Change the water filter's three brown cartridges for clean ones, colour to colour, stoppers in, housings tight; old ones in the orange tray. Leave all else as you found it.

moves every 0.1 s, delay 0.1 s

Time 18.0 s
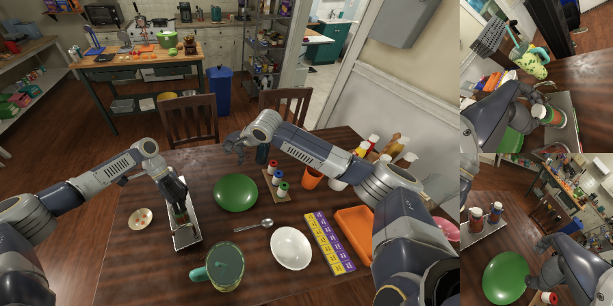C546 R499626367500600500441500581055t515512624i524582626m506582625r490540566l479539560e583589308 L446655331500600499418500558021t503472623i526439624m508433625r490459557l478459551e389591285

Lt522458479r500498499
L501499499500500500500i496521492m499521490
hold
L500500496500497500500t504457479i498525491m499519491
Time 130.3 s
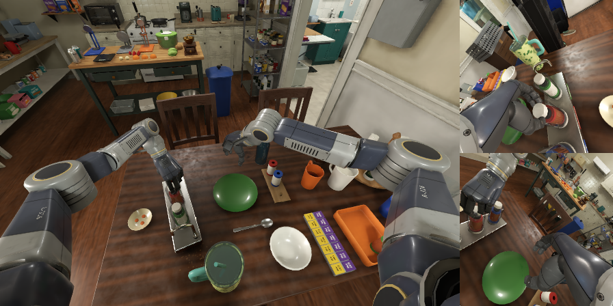C546 R498626366500600500441500581057t515511624i524583626m506583625r490540566l478539560e585574310 L436654353499600500419499559025t514475624i524435625m506435625r490460565l479461559e402585299

L499499499501443499500r500500497l501499497e451512456
L500499498501443500500t507458480i496523491m500522490r500500497l501499498
L500499498500443500500r500500497l500500498e465505456
L500499499500449499500m498523489r500500497l500500498
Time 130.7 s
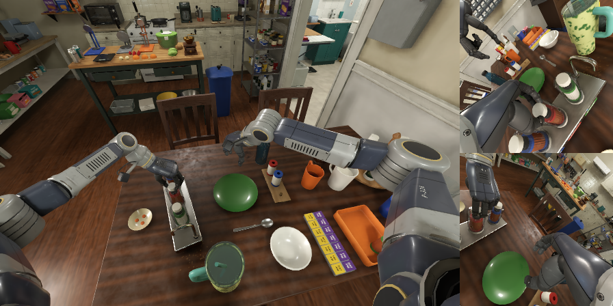C546 R499626366500600500441500581057t515511624i524583626m506583625r490540566l478539560e585574310 L437653353499600500403499477024t512474624i525436625m509434626r490460561l479460555e384588280

L500499498501458500500e480478480
L500499499501463501500t510458480r500499497l500499498e485450498
L500499499500469500500e494450508
L499499499500477500500
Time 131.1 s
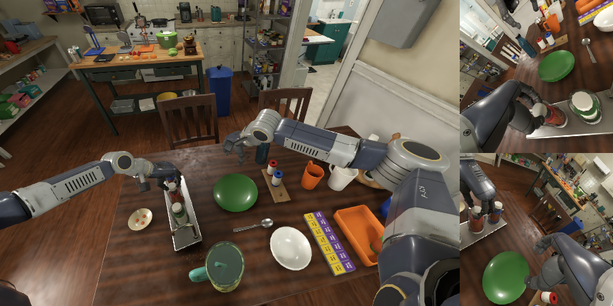C546 R499626366500600500441500581057t515511624i524583626m506583625r490540566l478539560e585574310 L437653353500600500431500428023t514473624i524435626m502436625r490459558l479460553e377573276

L500499499500482500500i496524490m503520490r499499498l500499498e505469512
L500499498500484501500e511463518
L500499498500483501500e515466520
L500500498500483500500t506459480r500498499
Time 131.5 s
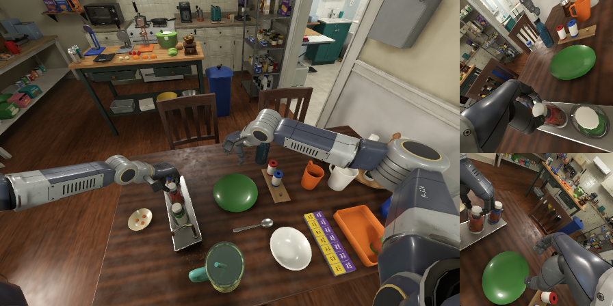C546 R499626366500600500441500581057t515511624i524583626m506583625r490540566l478539560e585574310 L437654353500600500452500412023t516473624i523434626m502436625r490458556l478459551e381558281

L501500497499483500500e501507502
L501500497499475500500
L500500498500466500500
L500499498500461501500t504459481e504537504
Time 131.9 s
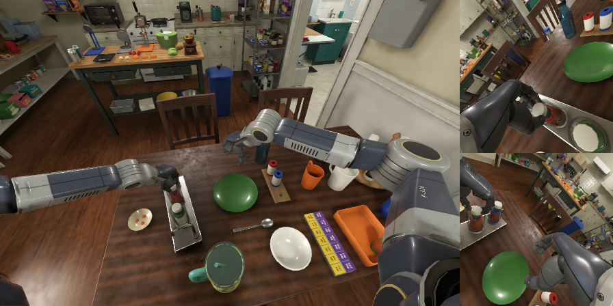C546 R499626366500600500441500581057t515511624i524583626m506583625r490540566l478539560e585574310 L437653353501600500487500401023t516473624i523434626m502436625r490457555l478459551e379568279

L500499498500454501500
L500499499500446501500e526531527
L500499499499443500500e535525534
L500499499499442500500
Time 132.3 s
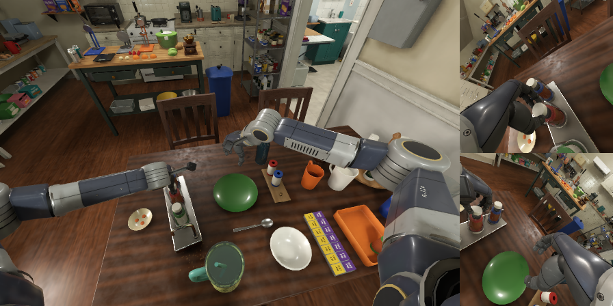C546 R499626366500600500441500581057t515511624i524583626m506583625r490540566l478539560e585574310 L437653353501600501559500419023t515473624i523434626m502436625r490457555l478459551e388581289

L500499498499442501500e544523531
L500499498499445501500
L500499497499464501500
L500499497499486500500
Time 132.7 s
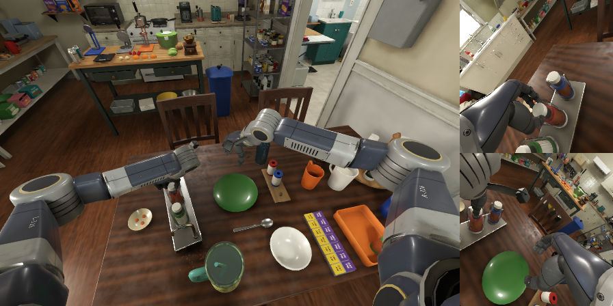C546 R498626366500600500441500581057t515511624i524583626m506583625r490540566l478539560e585574310 L436653353500600501598500480023t515473624i523434626m502436625r490457555l478459551e404589298

Lt503459481
hold
Lt502466486i498521492m503518491
L500499497500501500500t500486497i499508498m502507498
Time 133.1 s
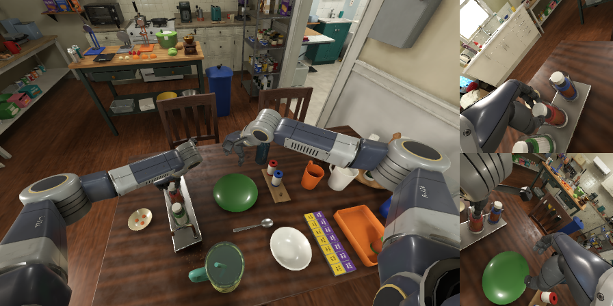C546 R499626366500600500441500581057t515511624i524583626m506583625r490540566l478539560e585574310 L437653353500600500599500483023t515473624i523434626m503436625r490457555l478459551e404589299

L500499498500502500500t500501500i500499500m499500500
Lt500502500i499498500m498498500
L501499498500504500500t500502500i499497500m499497500e499495501
L500499498500523500500t500503500i499496500m499496500e485489494
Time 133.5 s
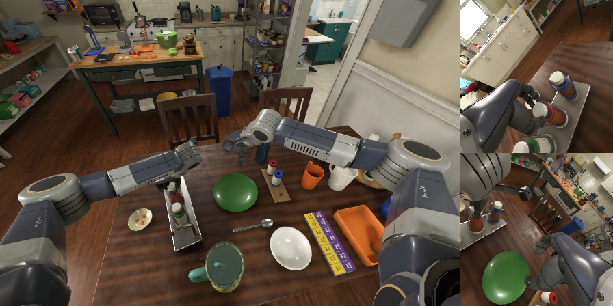C546 R499626366500600500441500581057t515511624i524583626m506583625r490540566l478539560e585574310 L437653353500600500598500479029t515476624i523431626m502433626r490457555l478459551e403588299

L500499499500545500500t500509500i500490500m501490500r500501502l501502502
L499499499500555500500t500507500i501493500m503491500r500502506l501502505e461483474
L499499499500556500500t500504500r500502504l500501504e461477471
L500500498500556500500i501500499m503498499r500503504l500501503e464474469
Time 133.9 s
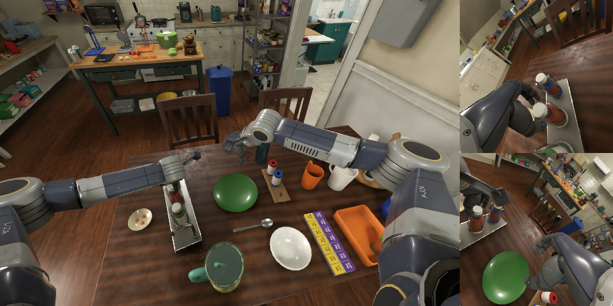C546 R499626366500600500441500581057t515511624i524583626m506583625r490540566l478539560e585574310 L437653353500600500556500417045t515483624i523423626m504424626r490459560l479460555e388580289

L501499499500556500500r500501505l500500502
L501499499500549499500m501500500e480473478
L500499499500540499500l501500502
Re499499501 L500499500500535499500r500500502l501501502e500462502
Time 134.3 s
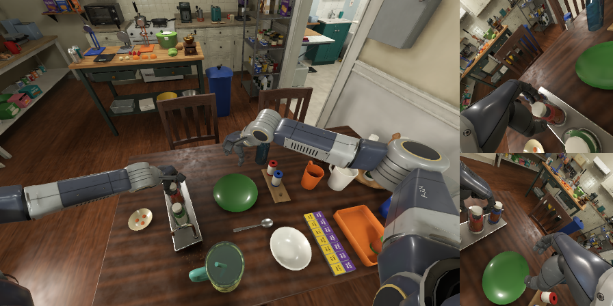C546 R499627366500600500441500581057t515511624i524583626m506583625r490540566l478539560e585574310 L437654352499600499485499401045t515483624i524423625m506423625r490460565l478461557e379569279

L500498500501529499500l500500502
L500497501501522499500r500500501e510471511
L500498501501517500500l500500501e503491503
L499499501501516500500e493517492
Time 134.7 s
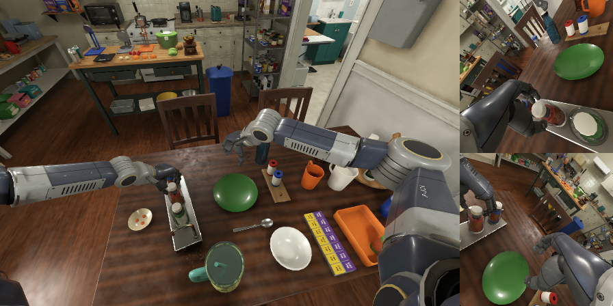C546 R499626366500600500441500581057t515511624i524583626m506583625r490540566l478539560e585573310 L436653353500600500451500413045t515483624i524423625m506423625r490460566l478461559e381557282

L500500499500517500500e488536486
L501499498500518500500e490542485
L501499498500519500500e495544487
L501499499500526500500e503552491
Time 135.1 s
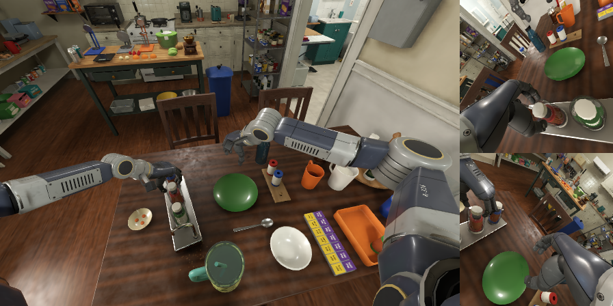C546 R499626366500600500441500581057t515511624i524583626m506583625r490540566l478539560e586573311 L437653353500600500430500429045t515483624i524423625m506423625r490460566l479461559e377573275

L501499500500534500500e512555498
L500500499500539500500e520541512
L500501498500547501500
L501500498500554501500
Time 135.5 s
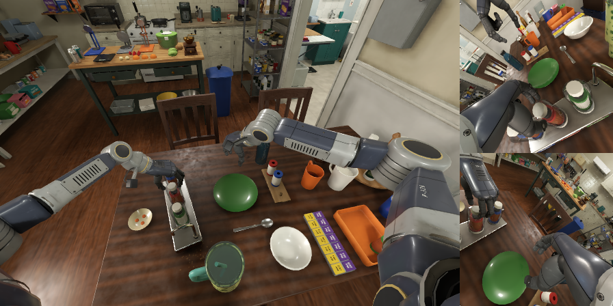C546 R499626366500600500441500581057t515511624i524583626m506583625r490540566l478539560e585573311 L436653353500600500402500481045t515483624i524423625m506423625r490460566l479461559e385590280

L502499499500557500500e541490550
L501499499500558500500
L500498499501558501500e555481548
L501497499501553501500
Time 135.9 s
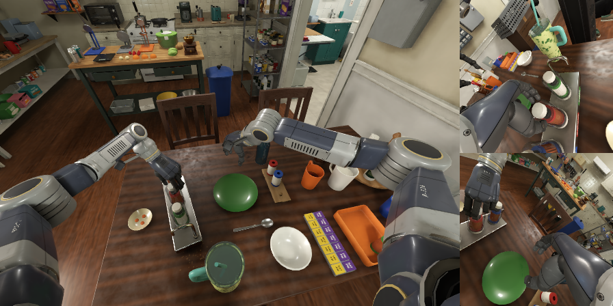C546 R499626366500600500441500581057t515511624i524583626m506583625r490540566l478539560e585573310 L437653352501600500422501563045t515483624i524423625m506423625r490460566l479461559e404585300

L500497499500533501500
L500498498
hold
hold
